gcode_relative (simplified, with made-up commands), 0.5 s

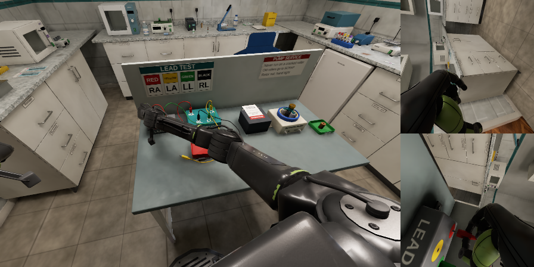R 761 -80 69, 66 -54 -52, 63 78 -1, 2, tips 18 34 106, 19 58 108, 7 44 65, -10 43 57, -22 41 52. L 516 375 202, 18 68 -71, -97 25 0, 47, tips 15 -4 123, 15 -89 124, 6 -43 74, -10 -40 66, -22 -39 59. Base. Camera 97 -32 557, 63 -30 -71, -42 -91 0

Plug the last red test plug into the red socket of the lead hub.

T1 G91 G1 X-1.4 Y0.8 Z-2.2 A0.0 B0.0 C0.0 S0.5
T1 M100 (thumb) 0.7 1.2 -0.4
T1 M100 (index) 1.1 -1.4 -1.6
T1 M100 (middle) 0.0 1.1 -1.0
T2 G91 G1 X0.0 Y0.0 Z0.0 A0.0 B0.0 C0.0 S47.2
